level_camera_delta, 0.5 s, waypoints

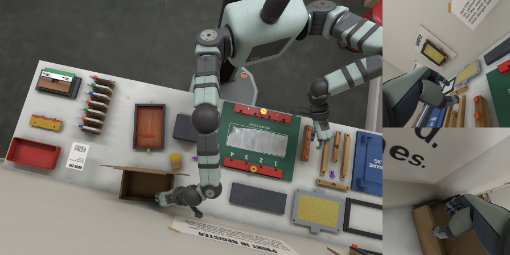R -83 973 -126, -4 99 9, -95 0 -31, 44, tips 13 11 104, 18 68 105, 4 68 105, -11 69 102. L 518 945 89, 13 87 -47, -24 49 84, 17, tips 13 -19 105, 13 -60 105, 6 -36 62, -8 -34 56. Base. Camera 1097, 1 99 16, 100 -1 0

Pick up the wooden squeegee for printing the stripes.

R501525502500501500499t500500500i500499500m500500500r500500500 L500500500500500500501t500500500i500500500m500500500r500499499
